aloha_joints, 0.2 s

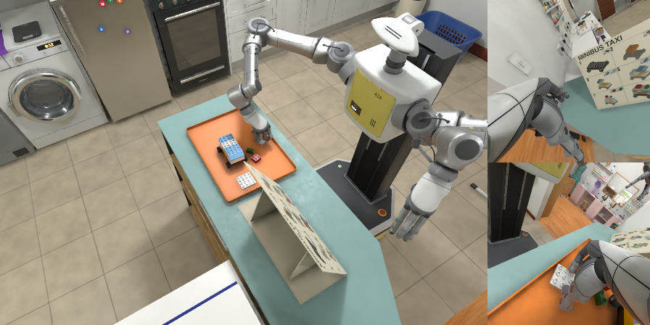R joints 75 74 -75 119 126 -59 -62, 501 -202 16, -1 2 -100, -34 94 3, 16, tips 16 28 122, 18 74 123, 7 47 75, -11 44 67. L joints 53 131 -31 139 98 -67 67, 424 460 290, 0 0 -100, -91 -42 0, 104, tips 9 10 133, 25 -112 135, 6 -113 135, -11 -113 131. Torso joints 605. Base. Camera 977 633 1089, -25 -55 -79, -88 47 -5
[0.918, 2.287, -0.548, 2.418, 1.705, -1.164, 1.166, 1.00, 0.009, 0.010, 0.133, 0.025, -0.112, 0.135, 0.006, -0.113, 0.135, -0.011, -0.113, 0.131, 1.301, 1.288, -1.307, 2.074, 2.195, -1.021, -1.076, 0.16, 0.016, 0.028, 0.122, 0.018, 0.074, 0.123, 0.007, 0.047, 0.075, -0.011, 0.044, 0.067, 0.605, 0.000, 0.000, 0.000]

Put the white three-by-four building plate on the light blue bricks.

[0.919, 2.288, -0.550, 2.419, 1.705, -1.163, 1.166, 1.00, 0.009, 0.010, 0.133, 0.025, -0.112, 0.135, 0.006, -0.113, 0.135, -0.011, -0.113, 0.131, 1.330, 1.299, -1.277, 2.069, 2.228, -1.056, -1.057, 0.01, 0.016, 0.032, 0.121, 0.018, 0.069, 0.122, 0.007, 0.047, 0.072, -0.011, 0.044, 0.064, 0.606, 0.000, 0.000, 0.000]
